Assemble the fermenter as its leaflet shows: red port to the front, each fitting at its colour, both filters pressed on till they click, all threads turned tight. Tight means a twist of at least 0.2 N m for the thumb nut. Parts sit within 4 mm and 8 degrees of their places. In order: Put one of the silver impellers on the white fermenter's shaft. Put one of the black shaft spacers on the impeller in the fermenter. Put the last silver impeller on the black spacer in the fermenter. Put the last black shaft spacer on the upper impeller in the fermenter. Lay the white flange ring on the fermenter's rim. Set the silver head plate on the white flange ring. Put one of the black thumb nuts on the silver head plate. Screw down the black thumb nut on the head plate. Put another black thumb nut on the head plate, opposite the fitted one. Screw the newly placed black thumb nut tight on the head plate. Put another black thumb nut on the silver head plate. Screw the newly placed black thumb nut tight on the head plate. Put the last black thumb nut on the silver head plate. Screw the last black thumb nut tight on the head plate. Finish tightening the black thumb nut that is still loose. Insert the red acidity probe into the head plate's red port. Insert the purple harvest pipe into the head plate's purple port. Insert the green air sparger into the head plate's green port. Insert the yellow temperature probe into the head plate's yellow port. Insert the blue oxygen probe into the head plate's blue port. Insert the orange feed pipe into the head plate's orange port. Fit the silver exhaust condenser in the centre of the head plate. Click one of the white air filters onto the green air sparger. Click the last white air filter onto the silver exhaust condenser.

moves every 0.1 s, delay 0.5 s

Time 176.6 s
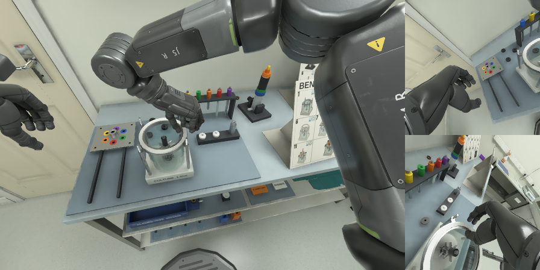C547 R492575328501600497598499520020t515529625i524563625m507564626r490541562l479540556e537502304 L422556305500600500528500404039t515480625i521426626m504426625r488425622l473423609e369538240 E487541

Rr500499501 Li500499500
Rr500499501 Lt500505501i500493501m500497501r500503499
Rl500499501 Lt500515502i501484502m500488502r500517491l501509499
Lt500525500i502474500m501477502r501530474l505529487
Lt500526497i503476497m502473499r502529456l506536468
Lm502480498r501517456l504526456
Lr500505474l501509468
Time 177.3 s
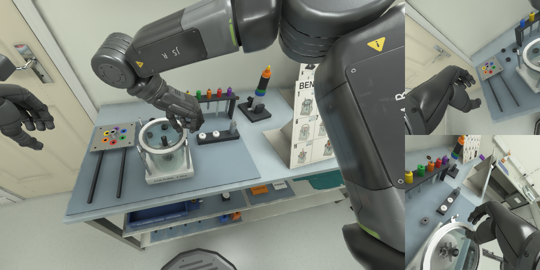C547 R492575328501600497598500520019t515530625i523563625m506564626r490540565l479540559e537502304 L422556305500600500528500404040t515481625i521426626m504426625r488425622l473423609e369538240 E487541

Lr501501493l501501485
Lr501500498l501500497
Lr501500498l501500498
Lr500499497
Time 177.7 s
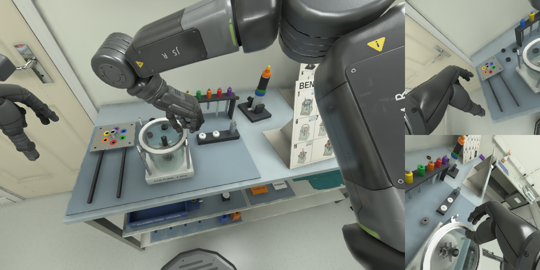C547 R492575328501600497598500520019t515530625i523563625m506564626r490540566l479539560e537502304 L422556305500600500528500404092t515507625i523399626m505400627r489459585l478458587e369538240 E487541

R502495500 Lt500492502i500501500m500503500l500499496
R502481500 Lt500486502i500506500m500509500
R502465499500498500500 Lt500484501i500508499m500512500r500500499l500500498
R502455499500491500500 Lt500489500m500512500
R503452499500484501500 Lt500491499i500507499m500512500
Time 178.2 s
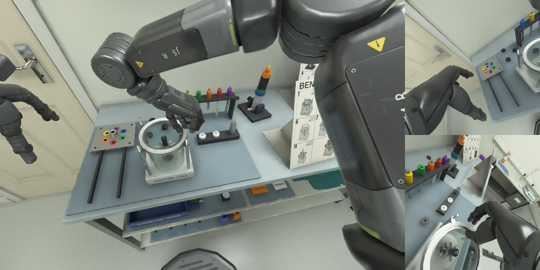C547 R492575328501600497598500520019t515530625i523563625m506564626r490540566l479539560e537502304 L422556305500600500528500404096t515512623i524399626m506394625r490460568l479461562e369538240 E487541

R506454499500481501500 Lt500489500i500511500m500512500
R509456500500480500500e518474480 L501500502t500494500i500513500m500512500
R513459500500480500500e520473477 L500505512t500495500i500505500m500505500
R516462499501480500500e525478480 L500512524t500502500m500501500
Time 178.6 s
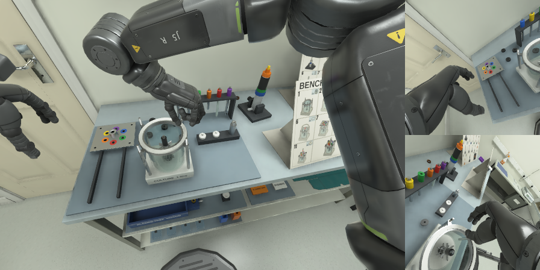C548 R492566328501600497598500522019t515530625i523563625m506564626r490540566l479539560e538500302 L422556305500600500528500404077t515497625i523407626m506404625r490460566l479461560e369538239 E487541

R519467499500480501500e532486487 L499521534500502500500t501489499i500505500m500505499r500500499l500500499
R523472500500480501500 L499529540t500499500i500503500m500502500r500499500l501500500
R527478501500480501500 L498533542501503501500t501491499i500505500m500505499r500500499l500500499
R531482500501480500500 L498535542t500503500i500499500m500499500r500500501l500500501
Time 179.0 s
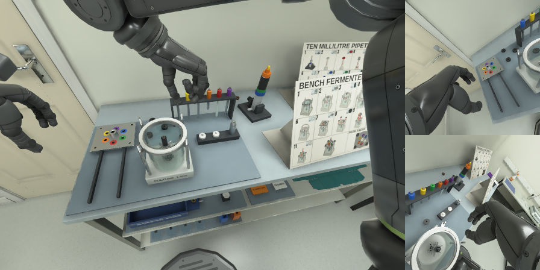C547 R494548329501600497588500547019t515530625i523563625m506564626r490540566l479539560e545491296 L422557306500600500528500404053t515487625i524419625m506419625r490460566l479461560e369538240 E487541

R537488499501480500500 L498535542501502500500
R540493499500480501500 L498535541501502500500
R541500499500480501500 L498536541501503500500e510513519
R538505500500480500500 L499536540501503500500
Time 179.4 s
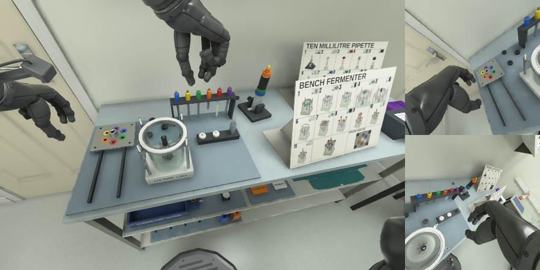C548 R502536329501600498572501569019t515530625i523563625m506564626r490540566l479539560e557484290 L421566320500600499527499404045t515483624i524422625m506422625r490460566l479461559e371541246 E487541

R533509499500480500500 L498537539
R529514499500480500500 L498537535501501501500
R527522499500480501500 L498533527501501501500
R525529499500480501500 L499526517
